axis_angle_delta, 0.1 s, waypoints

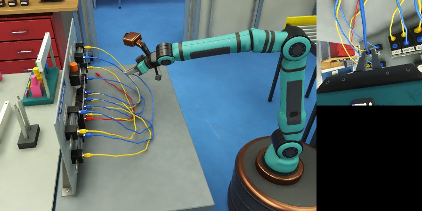R 903 -6 1026, 80 -18 -58, 21 98 -1, 14. Camera 617 1256 1803, 9 -79 -61, -99 -11 0

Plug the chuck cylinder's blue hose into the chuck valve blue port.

position: 3.3 2.2 0.3; rotation: 0.05 -0.01 1.00 11.8; gripper: 0.0
